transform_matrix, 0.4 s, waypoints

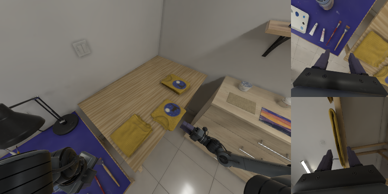R 345 -420 9, 95 32 1, 1 1 -100, 46. L 347 131 188, 0 0 -100, 63 -78 0, 60. Base. Head -30 50. Camera 227 -39 671, 56 -32 -77, -50 -87 0
right matrix: 0.317 0.005 0.949 0.345 -0.949 0.008 0.316 -0.420 -0.006 -1.000 0.008 0.009; gripper: 0.046
left matrix: 0.778 0.628 0.001 0.347 0.628 -0.778 0.000 0.131 0.001 0.000 -1.000 0.188; gripper: 0.060
base: 0.000 0.000 0.000
head: -0.524 0.871

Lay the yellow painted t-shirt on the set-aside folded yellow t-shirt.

right matrix: 0.364 0.002 0.931 0.364 -0.931 0.001 0.364 -0.402 0.000 -1.000 0.002 0.009
left matrix: 0.778 0.628 0.001 0.347 0.628 -0.778 0.000 0.130 0.001 0.001 -1.000 0.188
base: 0.000 0.000 -0.044
